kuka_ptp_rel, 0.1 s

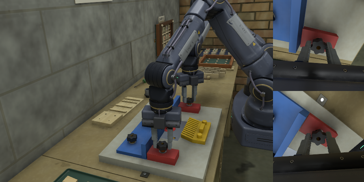R joints -20 53 39 98 -49 65 -48, 354 98 79, 0 0 -100, -76 -65 0, 34. L joints -18 40 -81 103 34 55 28, 355 468 77, 0 0 -100, -99 -15 0, 34. Torso joints 521. Base. Camera 141 1087 503, 40 -85 -35, -91 -40 -6

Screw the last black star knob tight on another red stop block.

R: PTP_REL {A1 -1.54, A2 -0.91, A3 -2.36, A4 0.01, A5 1.90, A6 -1.09, A7 10.57}
R: GRIP(19.7)
L: PTP_REL {A1 1.03, A2 -1.82, A3 2.28, A4 -0.23, A5 -2.46, A6 -0.44, A7 -11.02}
L: GRIP(19.7)
